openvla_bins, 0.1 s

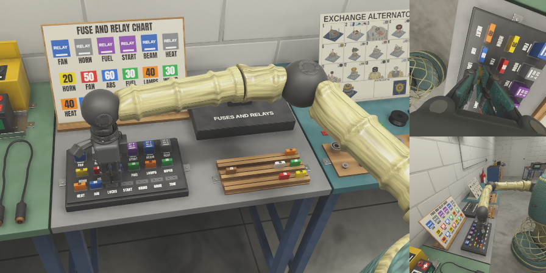R -242 100 1102, -6 70 71, -20 -71 68, 8. Base. Camera 1747, 6 -70 -71

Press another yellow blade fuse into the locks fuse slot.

129 130 129 128 128 128 0 128 128 128
